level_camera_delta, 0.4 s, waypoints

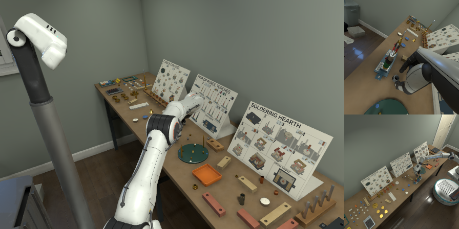R -35 776 1182, -11 99 -5, -46 -1 89, 19, tips 21 38 176, 23 95 178, 8 62 106, -14 57 94, -31 56 84. Base. Camera 827, -3 48 88, 100 7 0

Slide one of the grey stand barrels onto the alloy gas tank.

R496524500500500499499t500500500i500500500m500500500r500500499l500500500 B500500500
